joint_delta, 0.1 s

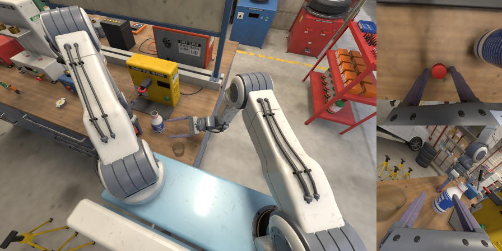R joints -30 75 93 96 76 -23, 556 246 98, -36 91 -22, 72 42 56, 68. L joints 49 54 120 1 6 138, 515 450 14, 0 0 -100, 13 -99 0, 56. Torso joints 839. Camera 226 26 707, 52 20 -83, 36 -93 0

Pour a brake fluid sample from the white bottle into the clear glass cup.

R503514420453492674512 L500494502500503500500
